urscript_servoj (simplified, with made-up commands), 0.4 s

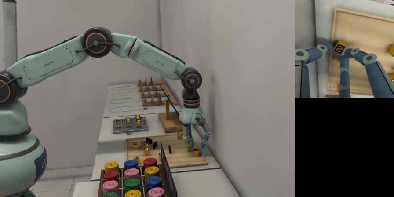R joints 6 54 59 1 58 -166, 634 -63 852, 0 0 -100, -94 34 0, 19, tips 0 -36 147, 8 4 147, -8 4 147. Torso joints 268. Base. Camera 404 -1138 1326, 6 96 -25, 99 -8 -6
servoj([0.0968, 0.9484, 1.0277, 0.0204, 1.0193, -2.8965])
rq_move(220)
set_thumb([0.000, -0.036, 0.147])
set_index([0.008, 0.004, 0.147])
set_middle([-0.008, 0.004, 0.147])
set_torso([0.268])
set_base([0.000, 0.000, 0.0000])

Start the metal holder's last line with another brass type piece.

servoj([0.0957, 0.9640, 1.0358, 0.0195, 0.9939, -2.8935])
rq_move(221)
set_index([0.007, 0.004, 0.147])
set_middle([-0.008, 0.005, 0.146])
